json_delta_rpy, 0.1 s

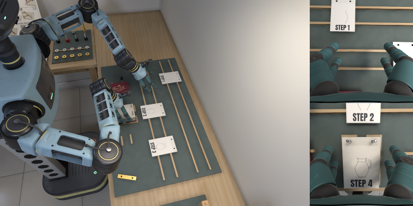R 406 -46 856, 39 0 -92, 0 -100 0, 111, tips 19 -64 131, 19 64 131, -19 62 132, -19 -62 132. L 563 95 891, 57 -1 -82, -1 -100 0, 88, tips 19 53 131, 19 -52 131, -19 -53 131, -19 52 132. Base. Camera 384 -607 1711, 17 55 -82, 97 -23 5

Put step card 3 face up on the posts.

{"right": {"position": {"x": 0.0, "y": 0.1, "z": 6.2}, "grip": 0.97, "thumb": {"thumb_x": 0.0, "thumb_y": 5.5, "thumb_z": -0.5}, "index": {"index_x": 0.0, "index_y": -5.5, "index_z": 0.0}, "middle": {"middle_x": 0.0, "middle_y": -5.1, "middle_z": -0.4}, "ring": {"ring_x": 0.0, "ring_y": 5.1, "ring_z": -0.4}}}
